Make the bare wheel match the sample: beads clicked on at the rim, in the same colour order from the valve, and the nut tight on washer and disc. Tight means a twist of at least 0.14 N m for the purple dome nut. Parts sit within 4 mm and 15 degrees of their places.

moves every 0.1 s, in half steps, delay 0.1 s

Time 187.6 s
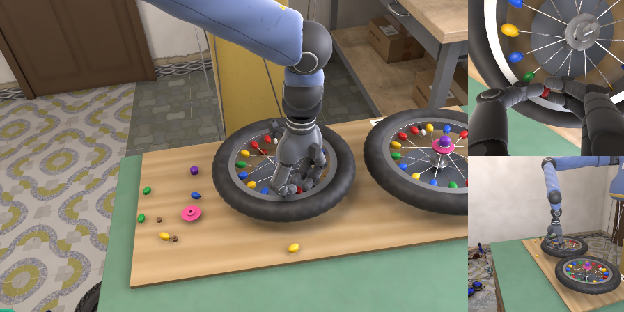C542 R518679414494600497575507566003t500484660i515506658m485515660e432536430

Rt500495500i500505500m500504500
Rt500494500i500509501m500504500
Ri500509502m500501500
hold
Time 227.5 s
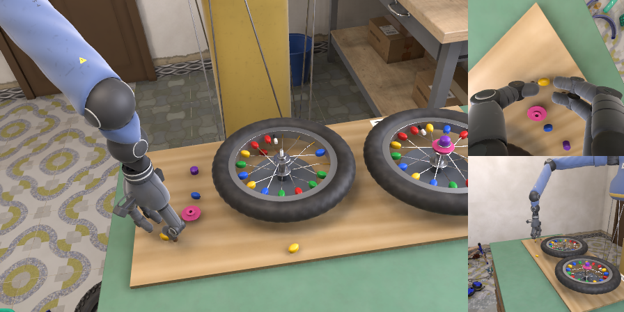C542 R438688399500600500415500552021t500477659i515521660m485521660e371533452

R503496506500438500500e507504496
R503496506500438500500e497512503
R503498506500438500500
R503498506499444501500
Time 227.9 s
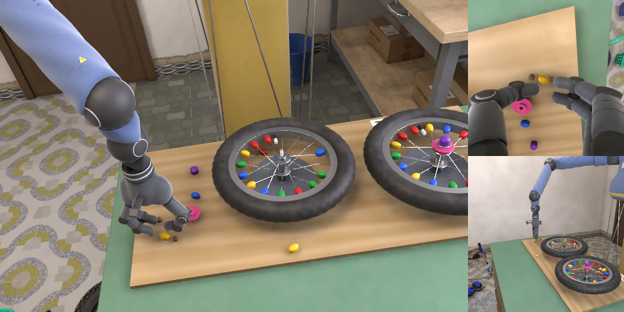C542 R438688399500600500401500515021t500477659i515521660m485521660e371532452

R504494502499452501500
R503498503500462500500
R503498503500472500500
R501496504500486500500
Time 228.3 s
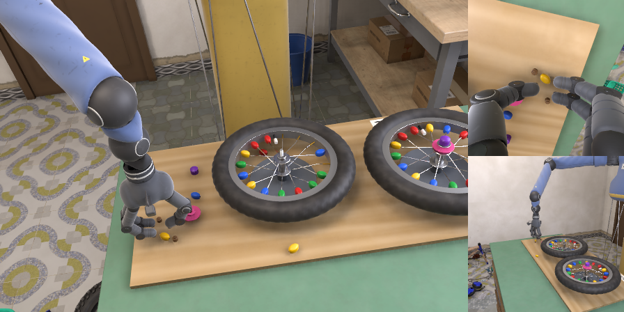C542 R438688400500600500404500473021t500477659i515521660m485521660e373531451

hold
R500498503500500500500
hold
hold
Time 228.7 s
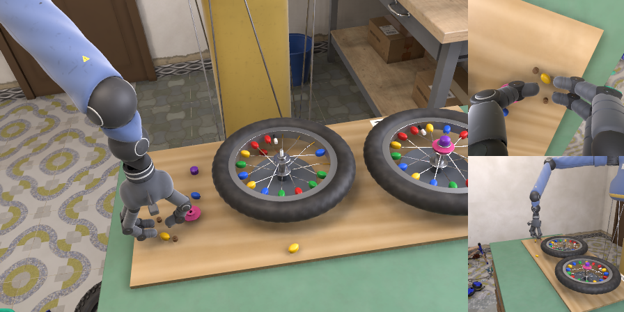C542 R438688400500600500406500467021t500477659i515521660m485521660e373530451

R503504503
R504510504500498500500
R503514503
R503514500
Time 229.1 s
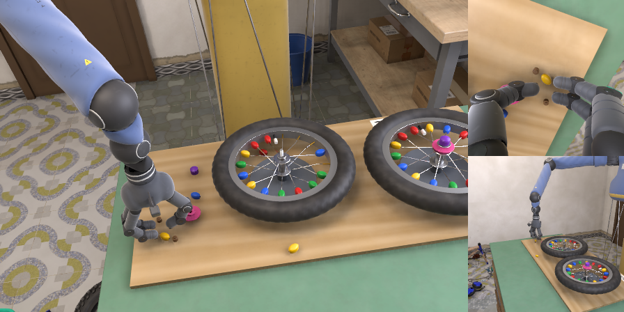C542 R438690400500600500406500466021t500477659i515521660m485521660e373531451

R501512501
R503510503
R503508503
R503508503
